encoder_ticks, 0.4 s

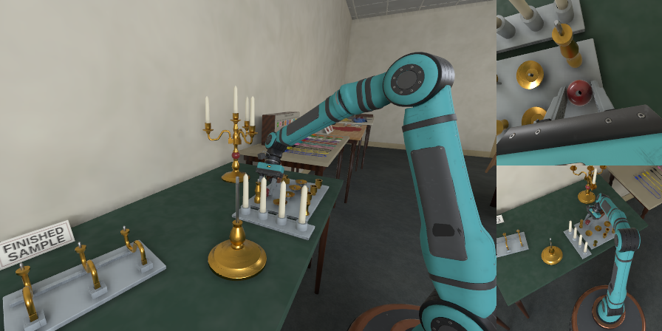R joints 2 15 105 28 76 53, 713 81 33, -21 46 -86, 91 42 0, 45. Base. Camera 35 679 411, 77 -58 -28, -60 -80 1
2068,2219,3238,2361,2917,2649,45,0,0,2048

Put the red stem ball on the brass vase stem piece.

2068,2194,3195,2355,2978,2682,35,0,0,2048
